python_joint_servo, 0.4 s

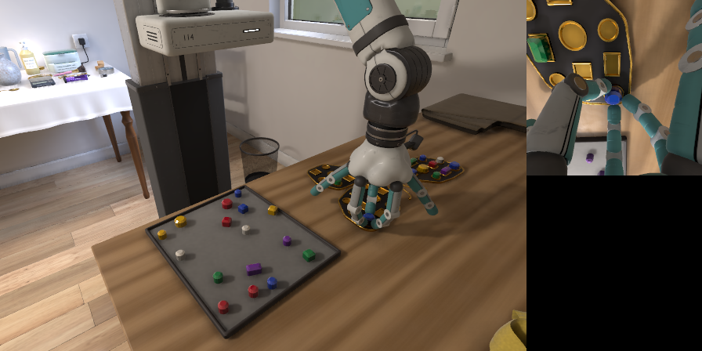R joints -3 62 79 0 39 57, 677 36 23, 0 0 -100, 59 -81 0, 22, tips 0 -19 147, 106 -34 136, 11 15 147, -12 16 147, -107 -35 134. Torso joints 744. Camera 931 -385 385, -70 50 -52, 59 81 -2
arm.servo_j([-0.056, 1.075, 1.383, 0.002, 0.678, 0.998])
arm.gripper.move(0.022)
arm.move_thumb(0.000, -0.019, 0.147)
arm.move_index(0.106, -0.034, 0.136)
arm.move_middle(0.011, 0.015, 0.147)
arm.move_ring(-0.012, 0.016, 0.147)
arm.move_little(-0.107, -0.035, 0.134)
torso.move(0.744)

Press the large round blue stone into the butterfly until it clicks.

arm.gripper.move(0.029)
arm.move_thumb(0.000, -0.023, 0.147)
arm.move_index(0.112, -0.037, 0.130)
arm.move_middle(0.014, 0.018, 0.147)
arm.move_ring(-0.013, 0.017, 0.147)
arm.move_little(-0.111, -0.036, 0.130)
